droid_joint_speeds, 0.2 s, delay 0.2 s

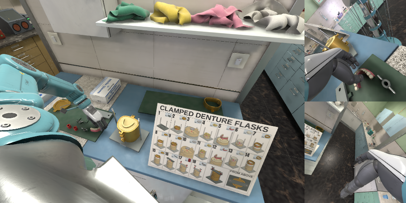R joints 68 109 -15 111 111 -98 15, 252 -468 548, 0 0 -100, 100 1 0, 96, tips 15 -12 123, 21 106 124, 4 106 125. L joints 61 83 -117 64 162 -60 -137, 227 552 31, 0 0 -100, -24 97 0, 30, tips 15 -24 124, 23 -69 125, 6 -69 125. Torso joints 489. Base. Head 40 44. Camera 86 53 640, 55 46 -70, 64 -77 0

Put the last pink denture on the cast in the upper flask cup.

[0.00, 0.00, 0.00, 0.00, 0.00, 0.00, 0.00, 0.00, 0.000, 0.000, 0.000, 0.000, 0.000, 0.000, 0.000, 0.000, 0.000, 0.00, 0.00, 0.00, 0.02, -0.01, 0.01, 0.01, 0.68, 0.000, 0.000, 0.000, 0.000, 0.000, 0.000, 0.000, 0.000, 0.000, 0.000, 0.000, 0.000, 0.00, 0.00, 0.00]
